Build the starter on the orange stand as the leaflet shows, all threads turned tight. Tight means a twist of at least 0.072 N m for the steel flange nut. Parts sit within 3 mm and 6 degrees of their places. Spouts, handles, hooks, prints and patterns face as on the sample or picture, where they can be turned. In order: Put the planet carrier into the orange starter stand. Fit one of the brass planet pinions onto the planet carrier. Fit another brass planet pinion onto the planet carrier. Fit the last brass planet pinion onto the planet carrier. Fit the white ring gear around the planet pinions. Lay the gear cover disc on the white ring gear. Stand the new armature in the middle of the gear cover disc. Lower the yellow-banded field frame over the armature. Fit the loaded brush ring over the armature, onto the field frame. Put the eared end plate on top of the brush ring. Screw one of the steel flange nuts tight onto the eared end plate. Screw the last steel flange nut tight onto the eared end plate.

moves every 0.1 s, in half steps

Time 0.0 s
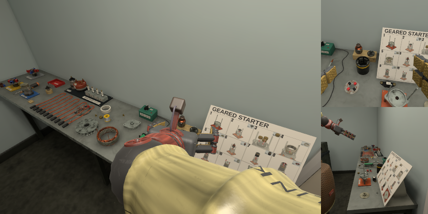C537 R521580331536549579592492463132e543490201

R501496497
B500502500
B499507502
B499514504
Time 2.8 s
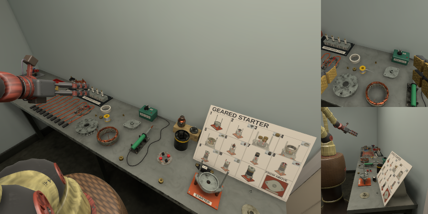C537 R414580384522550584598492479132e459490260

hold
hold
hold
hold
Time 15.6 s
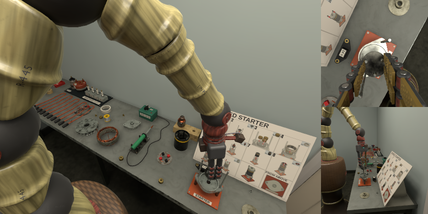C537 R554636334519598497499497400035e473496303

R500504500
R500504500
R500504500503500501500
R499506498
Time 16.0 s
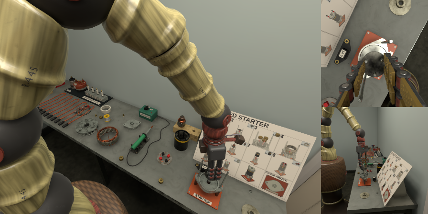C537 R555638334518598498499498400035e474497303

R499506498
R499506498
R498506501
R498506501
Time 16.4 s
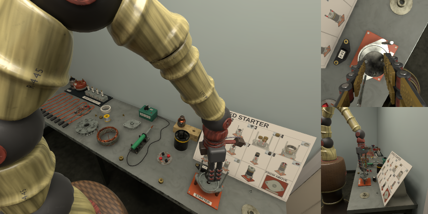C537 R555641334518598498499498400035e476498304

R498504501
R499504498
R499506498
R497508499
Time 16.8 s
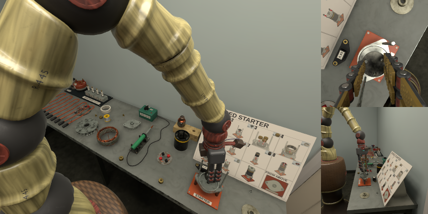C537 R555643334518598498499498400035e477499304

R497506499
R497506499
R497506499
R497508499
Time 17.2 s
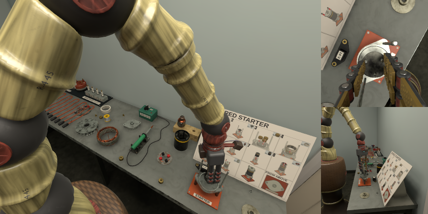C537 R555645334518598498499498400035e478500305

R497508499
R497508499
R497506499
R497506499
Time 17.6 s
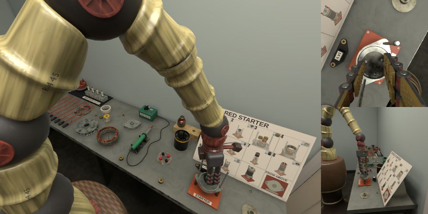C537 R555647334518598498499498400035e480501306

R497506499
R497508499
R497506499
R497506499
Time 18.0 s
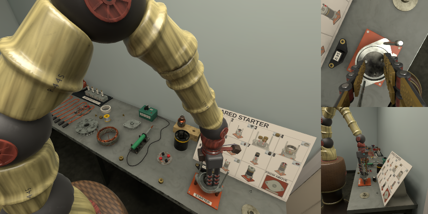C537 R555650334518598498499498400035e481502306

R497506499
R497506499
R497506499
R497506499
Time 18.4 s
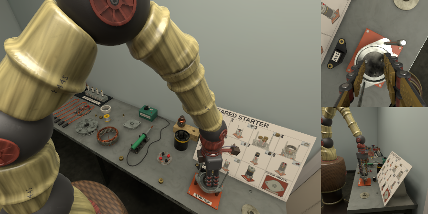C537 R555652334518598498499498400035e483503307

R497506499
hold
hold
R497498499500500500510
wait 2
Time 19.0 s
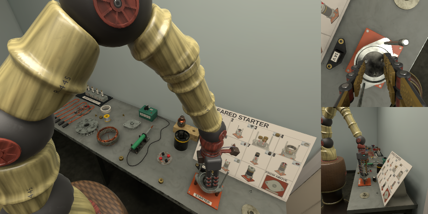C537 R555653334518598498499498400035e483503307

hold
hold
hold
R496494498
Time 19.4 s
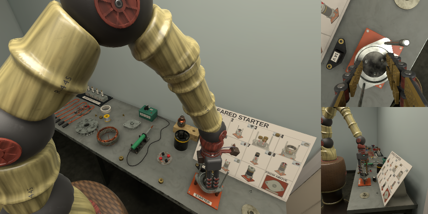C537 R555653334518598498499498400045e483503307

R496480498
R497460499
R500428500
R497406499
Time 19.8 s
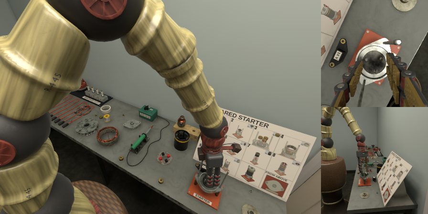C537 R555646334518598498499498400045e479500305

R496388500502500499500
R492386505503500498500
R475392521509502496500
R454410539516502495500
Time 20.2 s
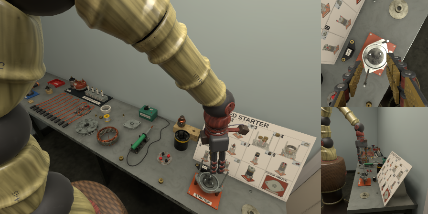C537 R553624335520598501499501400045e465492299

R431444556521504491500
R414478567523504492500
R408504571522506498500
R409514573518506503497
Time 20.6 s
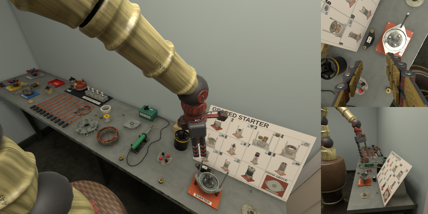C537 R540618346525596513497514401045e449489294

R409516573513506506500
R409518573512506507500
R408516571510506508500
R407516569509506511500
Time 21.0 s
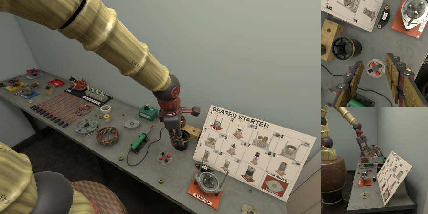C537 R522621361523595520491522403043e445489294

R406516572509506511500
R408518571509506511500
R408518571509506511500
R408516571509506511500
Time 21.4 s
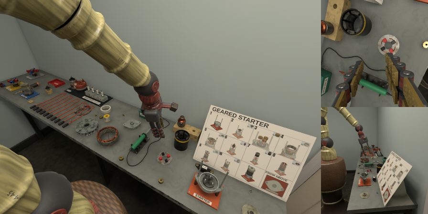C537 R503625375519595523486526405042e444490296

R408516571508506509500
R408516571506506510497
R408516571508506512500
R409516573508506512500
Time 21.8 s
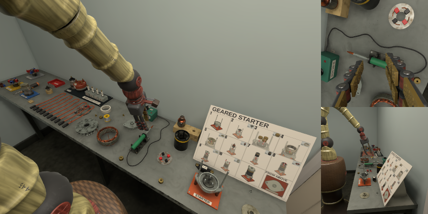C537 R482629391514595527478529407042e443491303

R408518571508506512500
R408518571508506512500
R407518569508506512500
R408516571506506510500
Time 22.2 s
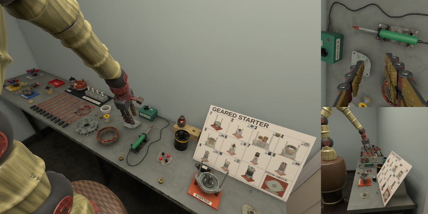C537 R466632404509595530473531409039e442493312

R408516571505506511500
R409516570505506511500
R409516570508506512500
R408516571506506510497
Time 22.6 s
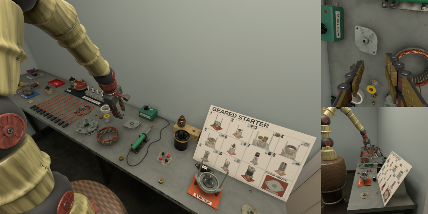C537 R446636420504595532466532412039e438497323

R408516571505506511497
R408516571505506511497
R409518570504506509500
R409518570501506509500
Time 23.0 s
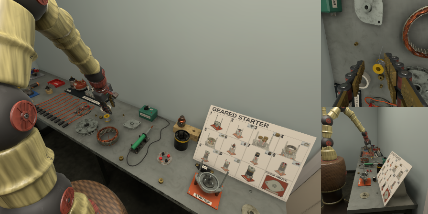C537 R427640435500594534460531414036e433502335

R410518567491506508500
R413522565480506506500
R423534559469506503500
R434550549465506501500
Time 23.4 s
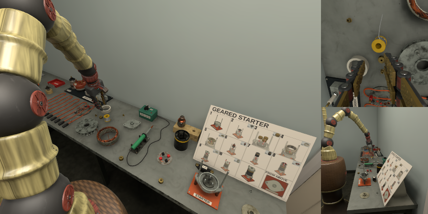C537 R410645448499598521455518413036e425512352

R453566535467504497500
R468576521473504498500
R484566508483502499500
R494546502493500500500
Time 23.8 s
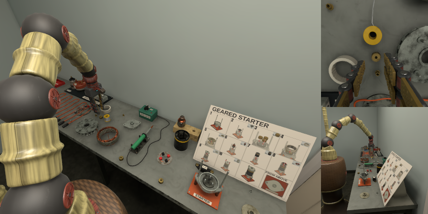C537 R402660454500600501453501412036e419528369

R499520498
hold
hold
hold
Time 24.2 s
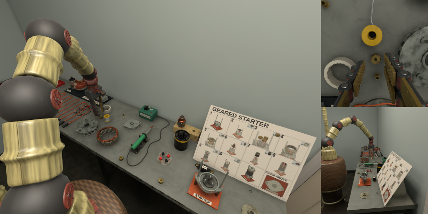C537 R402663454501600501453501412036e419530370

hold
R501496497
hold
R502494496
hold
Re497504518
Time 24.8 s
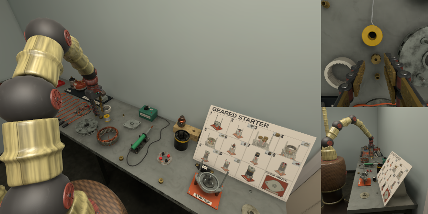C537 R402663454501600501453501412036e419530370

hold
hold
hold
R500508496
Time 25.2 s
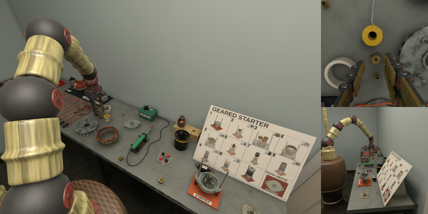C537 R402663454501600501453501412036e419530371

R498520494
R498532494498500501500
R498534497
R498530497
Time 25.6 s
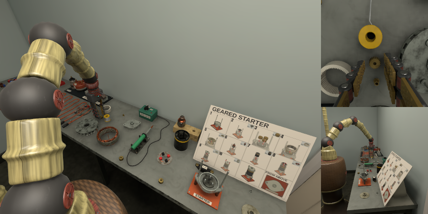C537 R401670453500600500453500412036e418533373

R500522496
R501508497
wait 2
R501496497500500500474
hold
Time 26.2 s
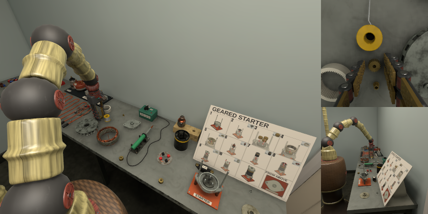C537 R401672453500600500453500412036e418535374

hold
hold
hold
hold
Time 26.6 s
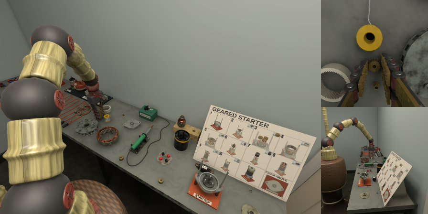C537 R401672453500600500453500412024e418535374

hold
hold
hold
hold
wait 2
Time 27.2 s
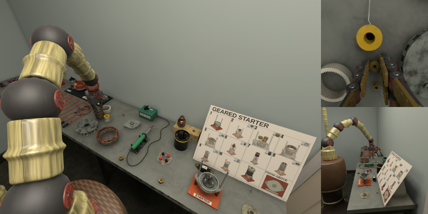C537 R401672453500600500453500412019e418535374

R501478497503500501500
R501458497
R507426493513500501500
R516412485521500503500
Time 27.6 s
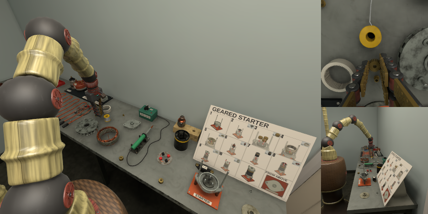C537 R402663453499600506453505412019e419529370

R528404477531500504500
R542414466534500504500
R558428453534500502500
R572442442529502501500
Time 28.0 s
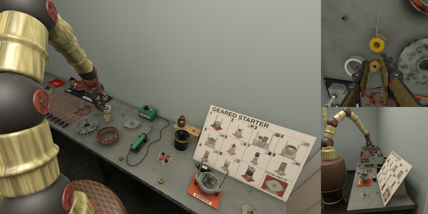C537 R412647445497596529453524415019e425511351

R581458434518502498500
R588470429507502496500
R589478428500502493500
R590478426496502493500
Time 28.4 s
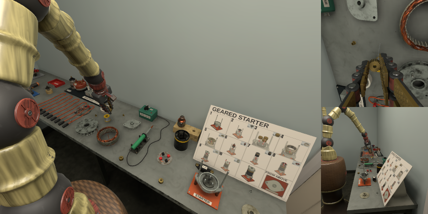C537 R429642432499594535452530418019e433502336

R591478423496502493500
R592478425496502493500
R592478425496502493500
R592478425495502492500
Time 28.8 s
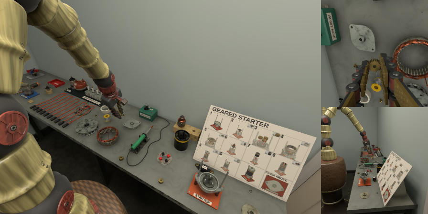C537 R448638417503594533452531418019e439497324

R592478425495502492500
R592478425493502493500
R593476426493502493500
R593478426495502492500
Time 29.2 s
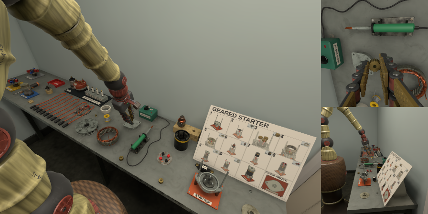C537 R466634402508595530453530417019e442493312

R592478425495502492500
R592478425495502492500
R593476426493504493500
R592478425493504493500
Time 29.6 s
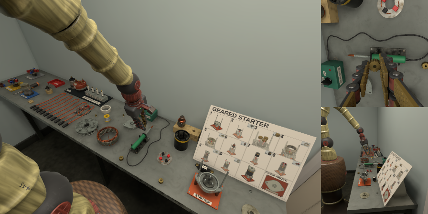C537 R482631389512595528453530417019e444491303

R593478426492502491500
R593478423492502491500
R593478423492502491500
R593478423493504493500
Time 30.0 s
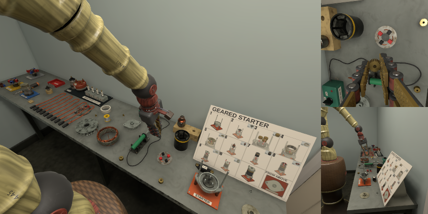C537 R503626373517596524454529416019e444490296

R595478425493502493500
R595478425493502493500
R593478426493502493500
R592478425491504494500
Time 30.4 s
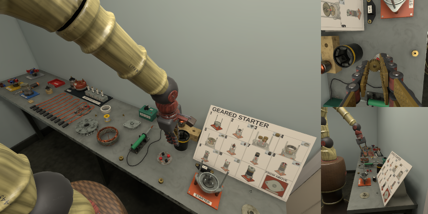C537 R521623358521596520454528416019e445489293

R592478425487502499500
R593478423483502506500
R592478425479502516500
R590484426477502524500
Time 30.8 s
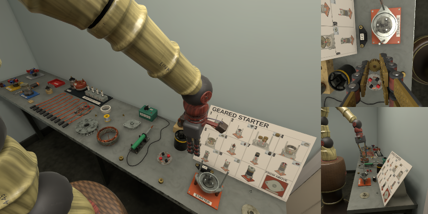C537 R539619343515598510452516414019e453490295

R582506431480502527500
R571534440483502525500
R545570462488500515500
R517596482
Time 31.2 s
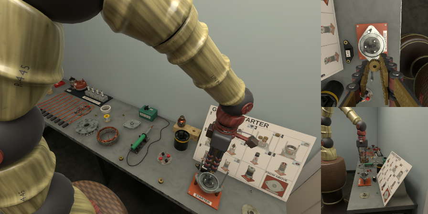C537 R552628333500600500450500413019e473495301

R496604498
R494594502
R496570500
R497548499
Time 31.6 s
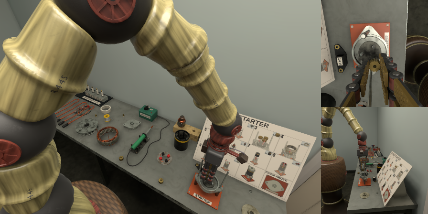C537 R552645333500600499450499413019e483502305

R497522499
hold
hold
hold
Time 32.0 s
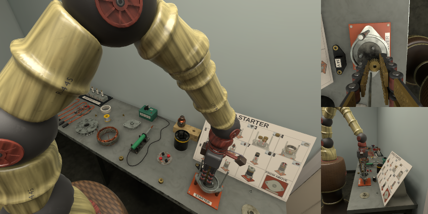C537 R551648333501600499450500413019e485503306

hold
R498498501501500502500
R497498502
hold
hold
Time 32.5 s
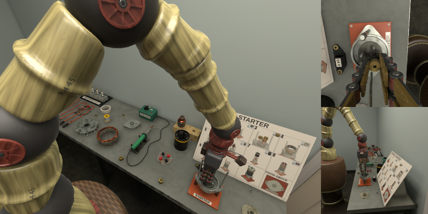C537 R551648334500600500450500413019e485503306

Re509492506
hold
hold
R497498499
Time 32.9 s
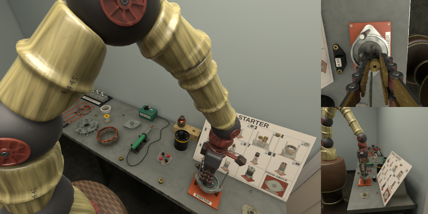C537 R551648334500600500450500413019e486503306

R497502499
R497504499502500499500
R497506499
R497506499
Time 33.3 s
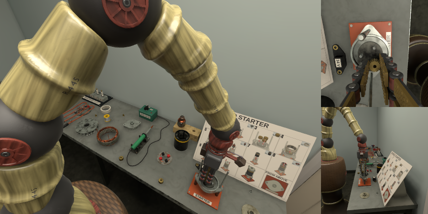C537 R551650334500600500450500413019e486503306

R497508499
R497508499
R497508499
R497506499
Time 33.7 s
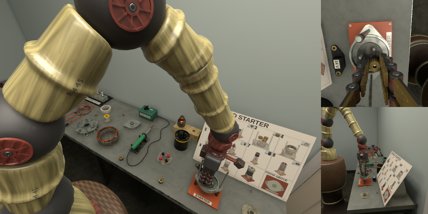C537 R551652334500600500450500413019e488504307

R497506499
hold
R497500499
hold
hold
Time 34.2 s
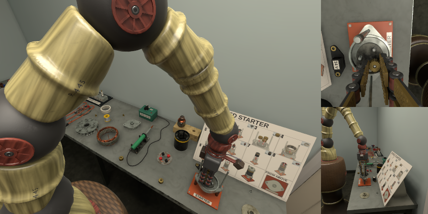C537 R551653334500600500450500413019e488505307

R497496499
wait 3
R497496499500500500511
hold
hold
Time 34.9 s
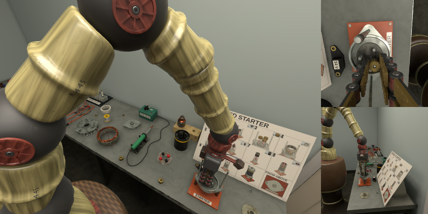C537 R551653334500600500450500413020e488504307

hold
hold
hold
R497492499
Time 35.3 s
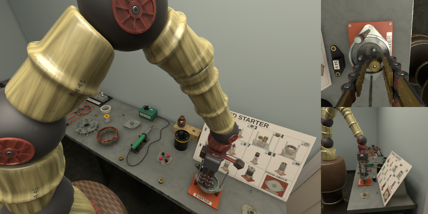C537 R551653334500600500450500413031e488504307

R497476499
R497450499
R497418499
R497396499
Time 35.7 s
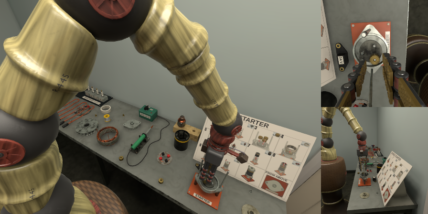C537 R551642334501600501450501413031e483501305

R499382498
R492384503502500499500
R472398511503500493500
R443428522507500486500
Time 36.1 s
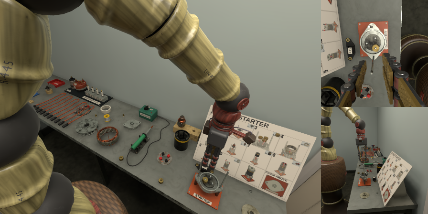C537 R548620335504600502451504413031e469493299

R413476534514500477500
R397514540518500472500
R391536541520500475500
R392536543516500485500
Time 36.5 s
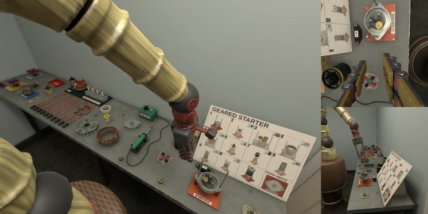C537 R528623343522597514453523415031e448489292

R392538543511498498500
R394538542506498506503
R393538540503498512500
R391538541503498512500
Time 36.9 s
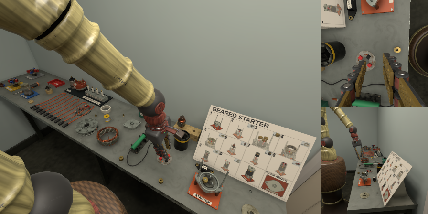C537 R506631352518597517452524415033e441489290

R391536541503498512500
R390536540502500511500
R391536541502500511500
R391538541502498511500
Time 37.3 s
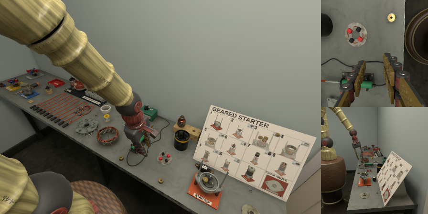C537 R484639360513598517451522415034e441490292

R393538540499498513500
R392540539494498513503
R393542540486500516500
R401552535479500516500
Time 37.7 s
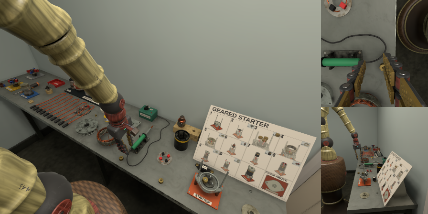C537 R463647369506599510450512414034e442492303

R421568529480500513500
R444576517485500510500
R471566507493500507500
R488542500498498504500
